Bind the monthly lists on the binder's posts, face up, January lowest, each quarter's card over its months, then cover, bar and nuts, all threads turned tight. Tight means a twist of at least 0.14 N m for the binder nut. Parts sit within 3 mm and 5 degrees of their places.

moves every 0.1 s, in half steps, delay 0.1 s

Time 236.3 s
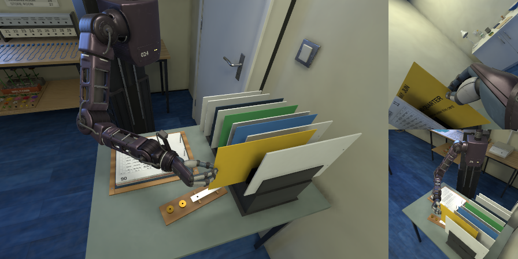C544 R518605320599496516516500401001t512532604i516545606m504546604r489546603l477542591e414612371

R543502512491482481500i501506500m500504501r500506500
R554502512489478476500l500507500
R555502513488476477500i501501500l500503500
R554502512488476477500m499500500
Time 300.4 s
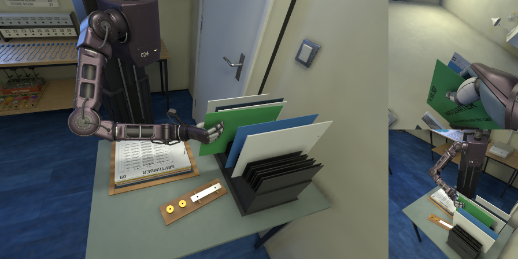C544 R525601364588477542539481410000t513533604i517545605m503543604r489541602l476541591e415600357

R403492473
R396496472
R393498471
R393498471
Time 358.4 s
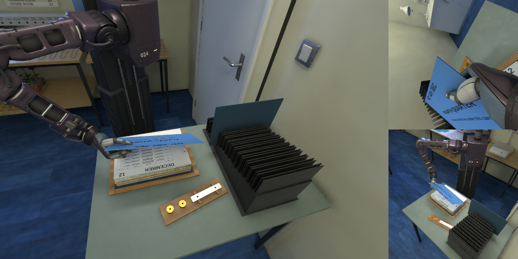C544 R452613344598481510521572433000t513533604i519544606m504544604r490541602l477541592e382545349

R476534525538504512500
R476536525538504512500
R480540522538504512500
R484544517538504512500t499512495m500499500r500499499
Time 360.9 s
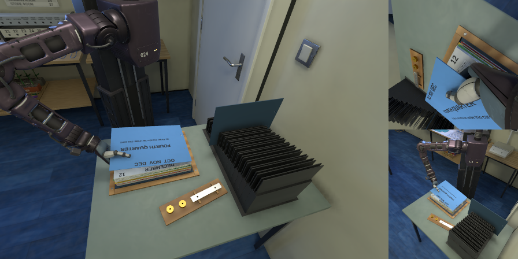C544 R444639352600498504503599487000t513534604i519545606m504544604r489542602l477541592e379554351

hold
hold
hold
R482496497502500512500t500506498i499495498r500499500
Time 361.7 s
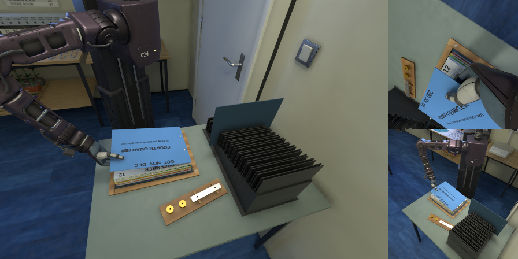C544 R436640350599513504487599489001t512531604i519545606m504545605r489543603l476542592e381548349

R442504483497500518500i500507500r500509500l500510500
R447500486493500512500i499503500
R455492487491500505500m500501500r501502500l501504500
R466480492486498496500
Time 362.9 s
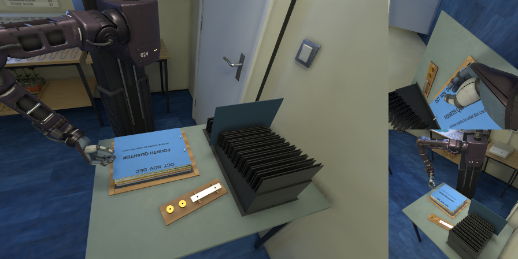C544 R435628346600505506499584446013t513527604i518552606m504552605r490553602l477554592e382542349

R586478509462492481500
R585478511464492482500
R584478517465492480500
R583476530465492480500
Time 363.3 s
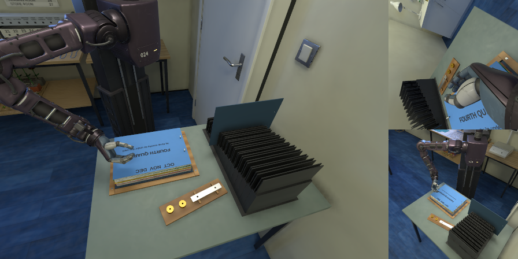C544 R452623348599495512512567426013t513527604i518552606m504552605r490553602l477554592e379552350

R582476542464492482500
R582474551464492482500
R582474557464492482500
R579474558462492481500
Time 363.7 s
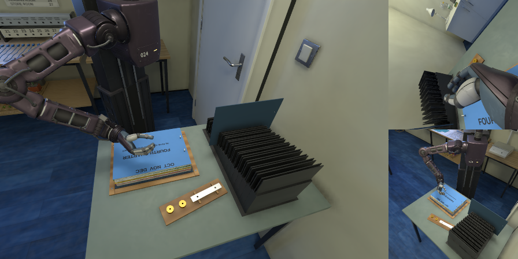C544 R469618357597485520524544413013t513527604i518552606m504552605r490553602l477554592e378567354

R579474558462492481500
R581476559464492482500
R584478558464492482500
R589484552464492482500
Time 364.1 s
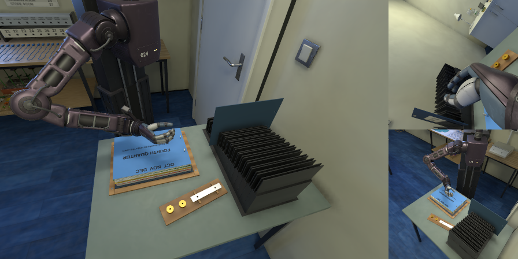C544 R486612369593479529533516407013t513527604i518552606m504552605r490553602l477554592e382586360

R597492547464492482500
R604504541466492483500e588572523
R603512534469494486500
R569510521480496491500
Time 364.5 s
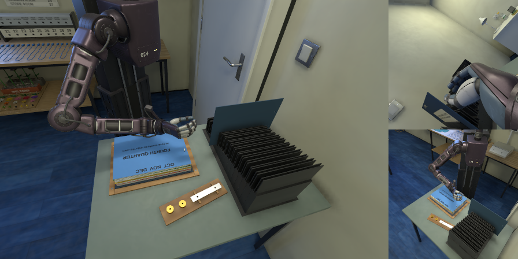C544 R505611378589476540538488408013t513527604i518552606m504552605r490553602l477554592e397603366

R526504509
hold
hold
hold
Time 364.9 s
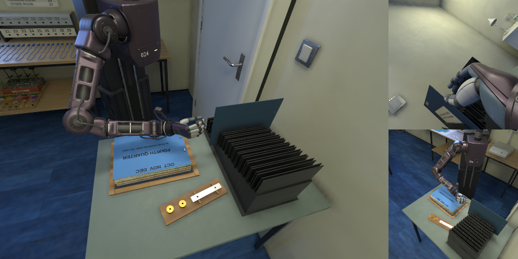C544 R511612380588476542539482410013t513527604i518552606m504552605r490553602l477554592e405608368

hold
hold
R500502500498500499500
hold
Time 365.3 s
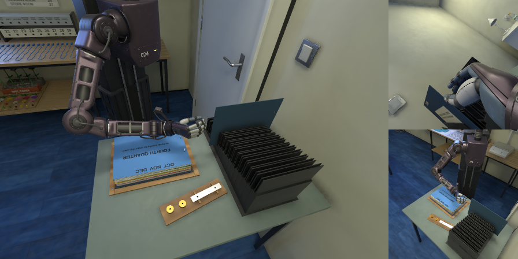C544 R511612380588476542539482410013t513527604i518552606m504552605r490553602l477554592e405608367

hold
hold
R526498509
R552498516
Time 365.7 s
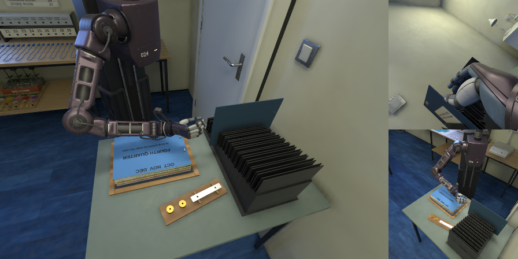C544 R512613380588476542539481410013t513527604i518552606m504552605r490553602l477554592e405608367

R567500521
R568502523
R570500524
R573498523
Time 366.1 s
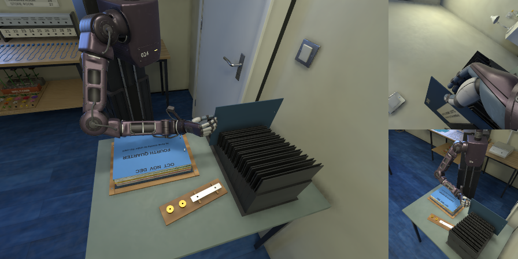C544 R525612384587476542539481410013t513527604i518552606m504552605r490553602l477554592e415613371

R575500524
R573500523
R547500516
hold
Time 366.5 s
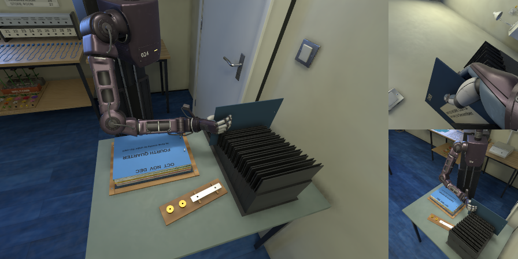C544 R540612388587476542539481410013t513527604i518552606m504552605r490553602l477554592e429616377

hold
hold
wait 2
R503500503t500505500i500494500m499496500r500496500l500495500
hold
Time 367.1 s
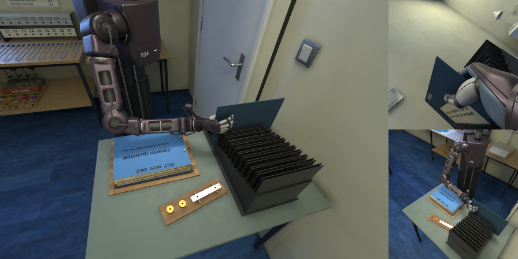C544 R540612388587476542539481410013t513527604i518552606m504552605r490553602l477554592e431617378

R505500504i500493499m500496500r500495500l500495500
R506500502t500504500i500493499m500496500r500495500l500494500
Rt499499500i500499499m500496500r500495500l500495500
R503500503m500496500r500495500l500496500
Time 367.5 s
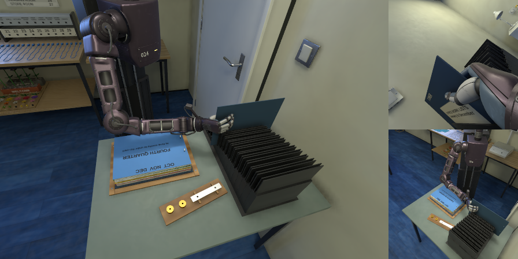C544 R541612388588476542538481410003t513531605i518546606m503547605r490547602l477548592e432617378

R505500504t500503499i500497499m500501500r500494500l500495500
R499498502t501509497i499494498m500500499e501496492
R475486493t502514496i499491498m500499499
R444472484t502515495i499491497m500497499r501497499
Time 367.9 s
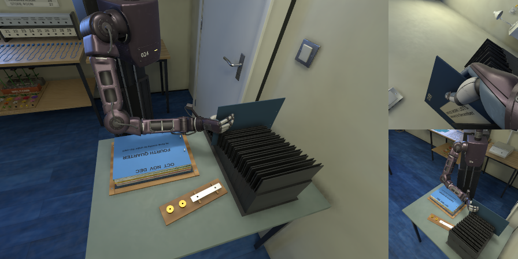C544 R541612389588476542538481410001t513532604i518546605m503545605r489541603l476542592e432616378

R426464481t502513495
R422462479i499490496
R426462481
R427464482
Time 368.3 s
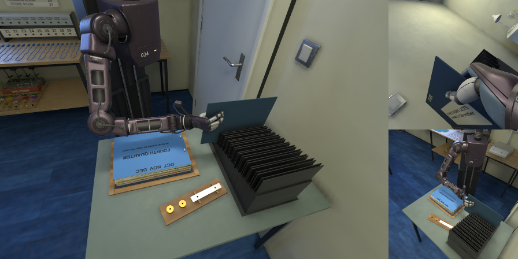C544 R528606384588477542538481410000t513533604i517545606m503544604r490541603l477541592e418614373

R422468479
R414474476
R405484474
R398490473e416424462
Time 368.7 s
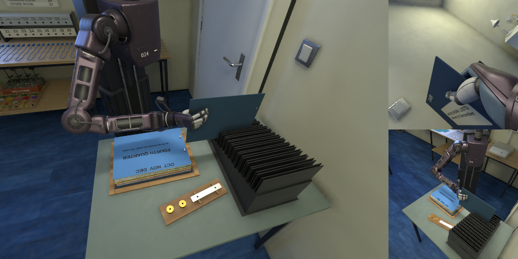C544 R512600380588477542538481410000t513533604i517545606m503544604r490541603l477541592e402607367

R393496471
R392498468
R392500468
R391500470
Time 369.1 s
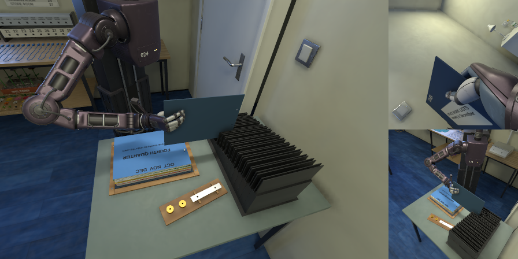C544 R489599373588477542538481410000t513533604i517545606m503544604r490541603l477541592e386589360

R393500471503500499500
R401502472504500500500
R420504474512500503500
R440508478522502505500
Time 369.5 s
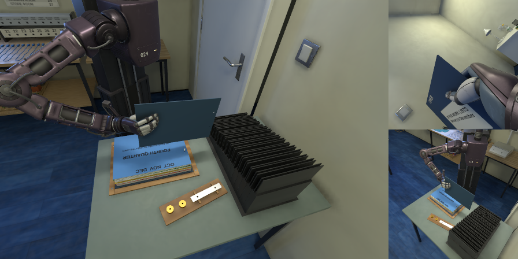C544 R468599367588477542538483409000t513533604i517545606m503543604r490540602l477541592e378570355

R460512482529504508500
R473516486535504511500
R481516488538504512500
R483516488538504512500
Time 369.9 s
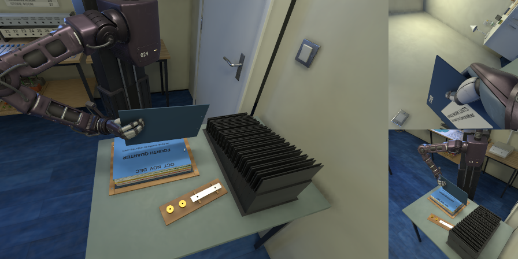C544 R458601363590476536537502407000t513533604i517545606m503543604r490540602l477541592e377561353

R483516488538504512500
R483516488538504512500
R483514488538506512500
R483514488538506512500
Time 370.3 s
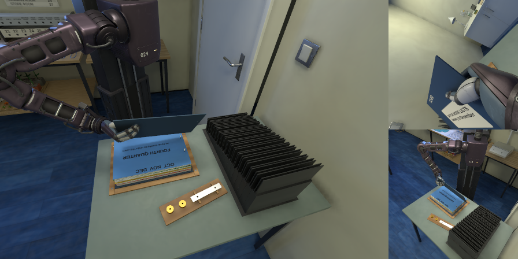C544 R454605360593475526533531411000t513533604i517545606m503543604r490540602l477541592e378555351

R483518488538504512500
R482522490538504512500
R484528491538504512500
R486532492538504512500
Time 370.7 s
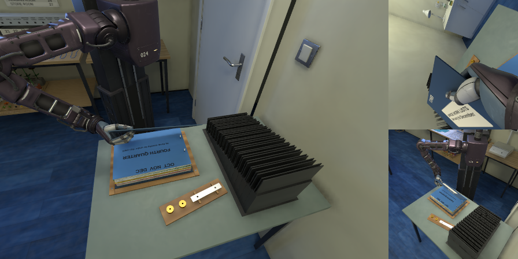C544 R450609357596478516526556422000t513533604i517545606m503544604r490540602l477541592e380549350

R487532490538504512500
R485534489537504514500
R485534489537504514500
R487534490538504512500
